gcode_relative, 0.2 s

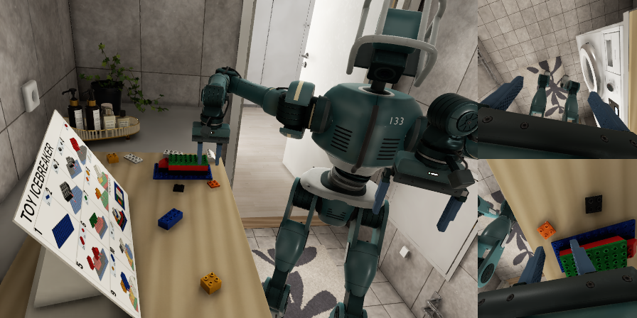R 203 -437 94, 0 0 -100, 41 -91 0, 44. L 438 79 222, 0 0 -100, 0 -100 0, 110. Base. Camera 1032 -122 562, -86 -23 -45, -31 94 12

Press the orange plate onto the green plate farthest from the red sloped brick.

T1 G91 G1 X2.1 Y15.7 Z-9.4 A-0.2 B0.0 C13.8 S43.5
